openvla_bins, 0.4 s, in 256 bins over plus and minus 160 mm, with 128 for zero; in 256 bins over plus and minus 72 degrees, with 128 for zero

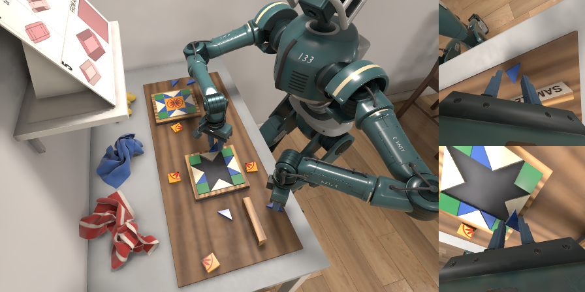R -12 0 998, 1 64 77, -85 -41 35, 27. L 190 180 877, 1 64 77, -36 72 -59, 40. Base. Camera 842, -1 -64 -77

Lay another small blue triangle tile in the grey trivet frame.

137 143 127 128 125 125 40 128 128 128 128 128 128 94 128 128 128
